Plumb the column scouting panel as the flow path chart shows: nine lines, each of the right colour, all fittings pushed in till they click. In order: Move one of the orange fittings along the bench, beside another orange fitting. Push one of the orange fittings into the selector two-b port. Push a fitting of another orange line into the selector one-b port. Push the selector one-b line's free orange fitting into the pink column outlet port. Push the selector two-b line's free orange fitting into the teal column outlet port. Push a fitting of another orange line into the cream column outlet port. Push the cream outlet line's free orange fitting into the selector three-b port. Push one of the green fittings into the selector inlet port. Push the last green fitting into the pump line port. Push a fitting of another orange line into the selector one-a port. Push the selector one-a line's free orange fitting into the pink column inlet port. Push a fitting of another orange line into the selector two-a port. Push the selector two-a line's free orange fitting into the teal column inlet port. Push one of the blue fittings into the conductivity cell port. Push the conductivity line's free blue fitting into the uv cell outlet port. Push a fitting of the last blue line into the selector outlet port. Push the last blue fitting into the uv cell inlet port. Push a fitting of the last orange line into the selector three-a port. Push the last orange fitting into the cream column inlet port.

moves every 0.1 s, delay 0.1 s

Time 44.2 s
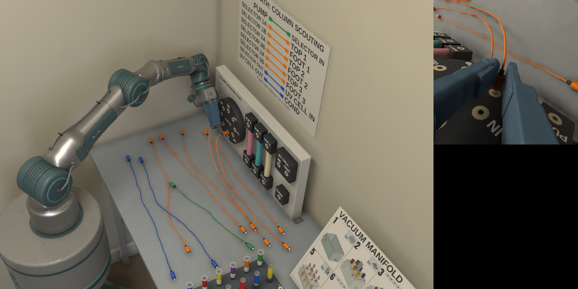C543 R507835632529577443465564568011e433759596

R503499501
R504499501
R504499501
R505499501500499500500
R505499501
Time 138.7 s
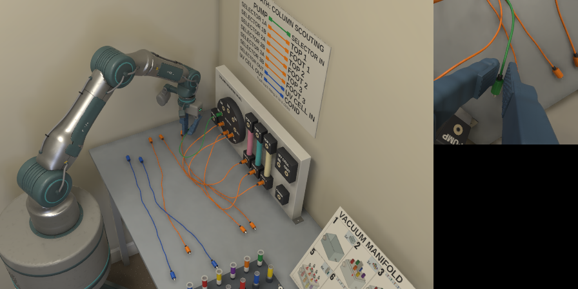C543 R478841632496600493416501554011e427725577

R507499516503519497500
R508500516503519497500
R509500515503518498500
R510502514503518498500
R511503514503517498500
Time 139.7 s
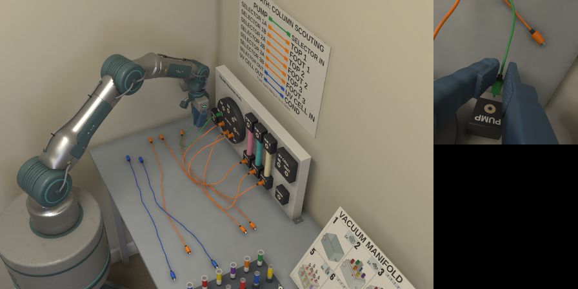C543 R489843648500600500453500588011e432736583

R506499502
hold
hold
hold
R502498501
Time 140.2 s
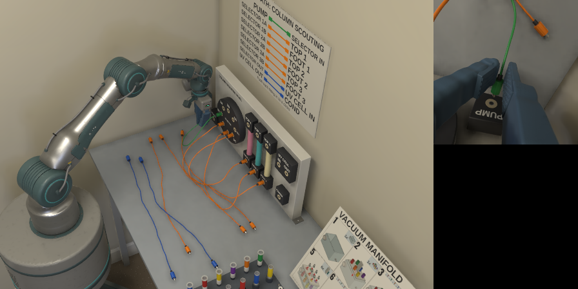C543 R491844649500600500453500588011e434740584

R505497502
R505498501
R504498501
R503499501
R502499500
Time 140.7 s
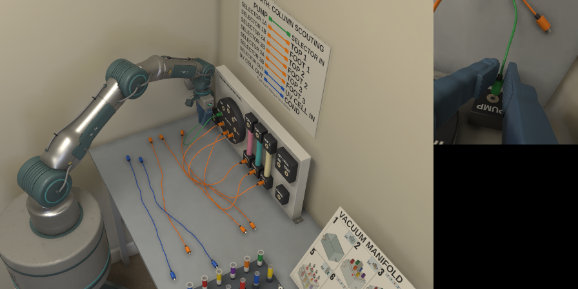C543 R494843650500600500453500588011e435742585

R502499500
R503498501
R503498501
R504498501
R504498501501500500500
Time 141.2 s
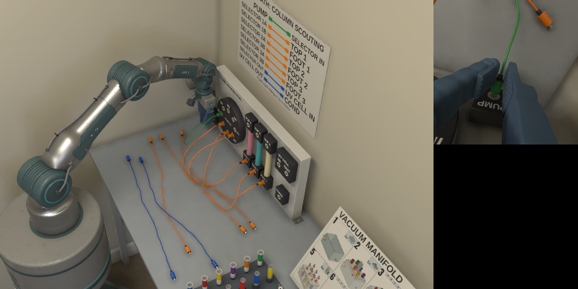C543 R495844651500600500453500588011e436744586

R505498502
R506498502
R507498503
R508498503
R508499504
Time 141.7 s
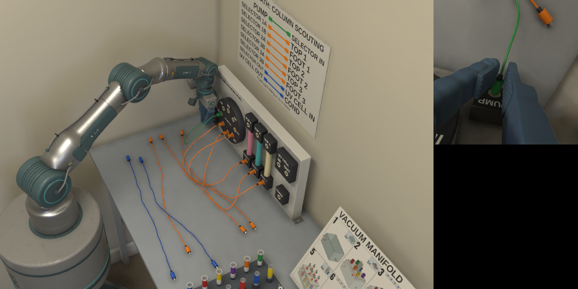C543 R496843652499600500454500589011e437747586

R506498502
hold
R503498501
R501498500
hold
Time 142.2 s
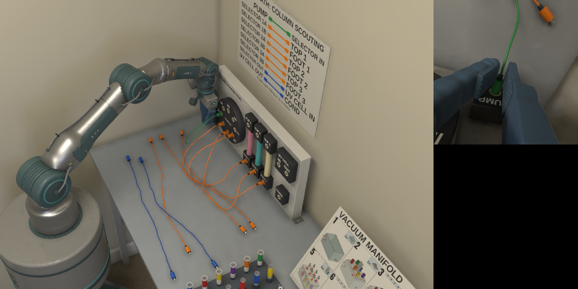C543 R497844652499600500454500589011e437747586

R501498499
hold
hold
R499498499500500500500
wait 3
R499498499500500500510
R499498499500500500508
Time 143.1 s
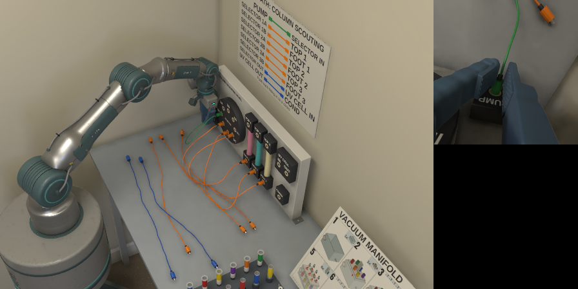C543 R497844652499600500454500589011e437746586

hold
hold
R500499498
R500499498
R498497498
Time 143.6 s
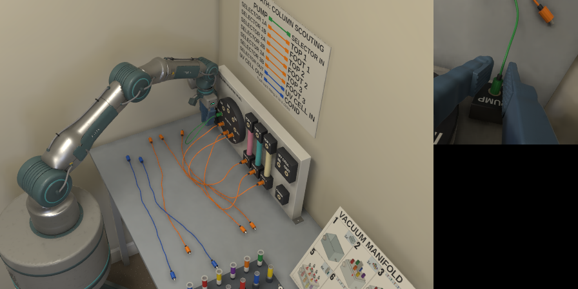C543 R496844652499600500453500588019e437746586

R494494497500500499500
R490490496
R485487492
R484487490500499500500
R484488489500497501500
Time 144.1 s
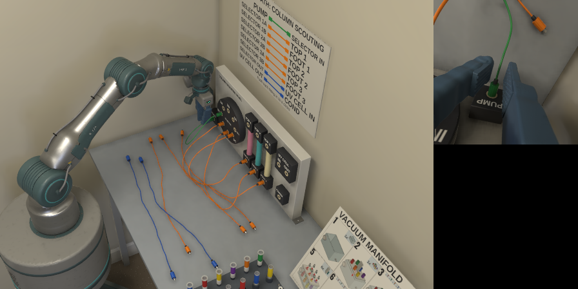C543 R491839649500600500453500588019e432737584

R485491489499493502511
R486493488499488503500
R486495487499484504500
R486497486499482504500
R486499485499481504500
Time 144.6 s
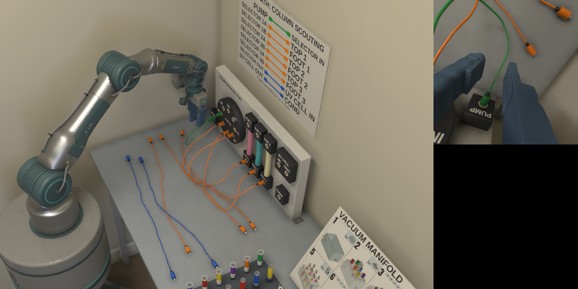C543 R483837643496600498434498575030e429730580

R485500485499481505500
R486500486499482505500
R486500487500482505500
R485501487500482505500
R484502488500482505500
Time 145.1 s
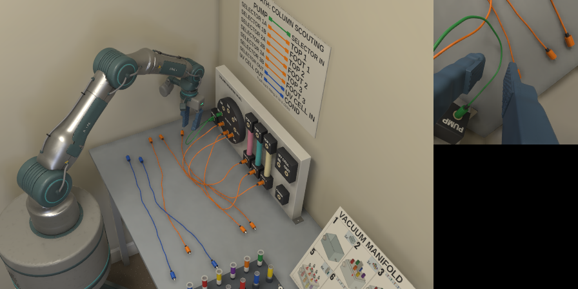C543 R476837636488599495413492548030e428727578

R483502490500482505500
R482502493501482506500
R481503496501482506500
R481505499501482505500
R482505502501482505500
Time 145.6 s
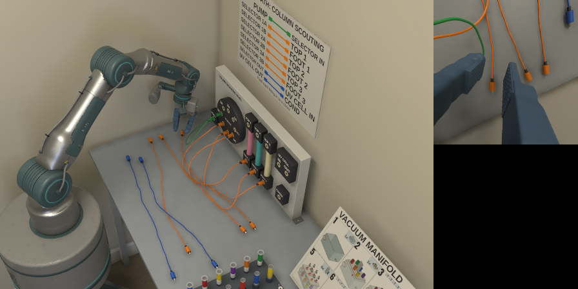C543 R467839634482598491403484519030e427726578

R483505505502482506500
R484506506502482506500
R485506506503483506500
R484507506503483506500
R485508506503482507500
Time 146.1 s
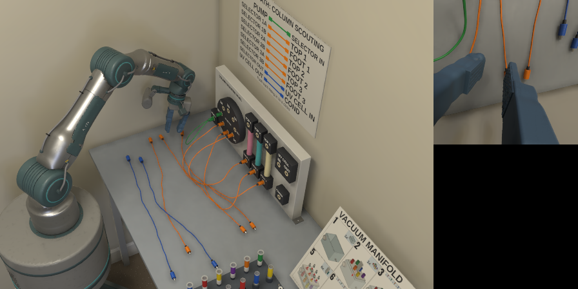C543 R459843637475596488405474486030e425729582

R487510506503483506500
R489512505503485505500
R490512503503489504500
R493511501502494503500
R497509499
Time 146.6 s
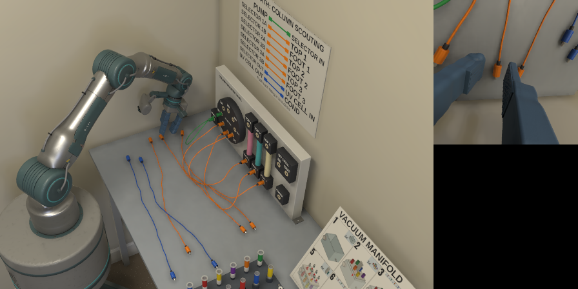C543 R452850640470594486415466460030e425734587

R499504498500500500500
hold
hold
hold
R498504498500500500491
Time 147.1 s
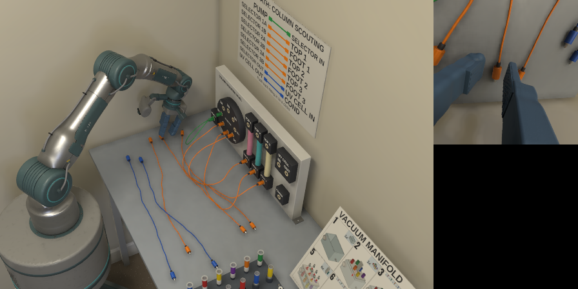C543 R452852640469594485415466459030e426736587

R497509497500499500500
R496512497
R496512497
R497511497
R498509498500500500493
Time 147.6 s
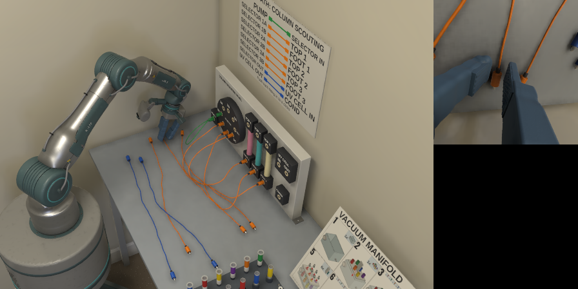C543 R450858639469594485416466458021e426738589

R499506498
R500504499
R500501499
hold
R500501499500500500495
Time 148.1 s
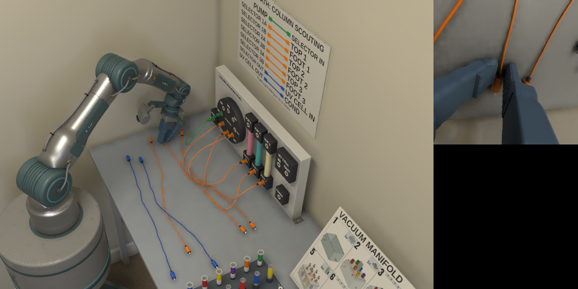C543 R450860639469594485416466458013e427739590

hold
hold
hold
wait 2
R499494498500500500490
R498486495500501499500
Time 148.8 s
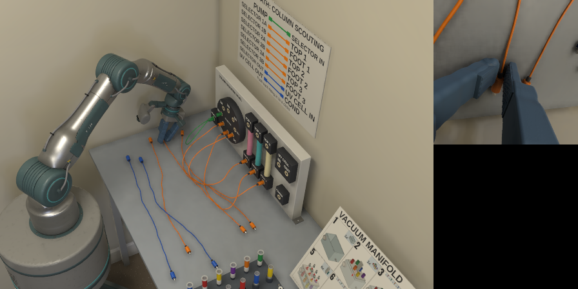C543 R450860639469594485416465458011e427739590

R495477489500504498500
R491473482499508497500
R490474476497513495500
R491477473496517494500
R494478472497518494500
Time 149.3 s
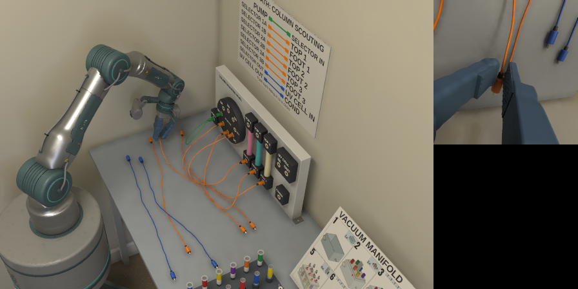C543 R446849631473595487409470472011e422727583

R498477472497518494500
R504475475497518494500
R509473479497519495500
R516472485498519495500
R520472491498518494500
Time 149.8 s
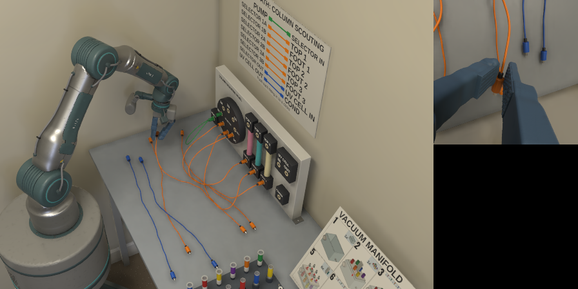C543 R448836619479597490402480507011e416712570

R524473498498518494500
R526475503498519494500
R527477505499519495500
R528478505499519495500
R529479505500519495500
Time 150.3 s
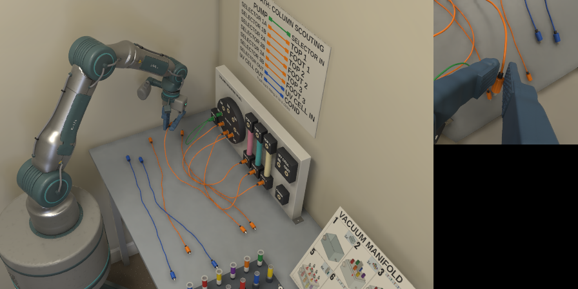C543 R462823619486599493410490541011e416709564

R529481506500519494500
R530482506500519494500
R531484507500519495500
R532487507501518495500
R533490508501518495500
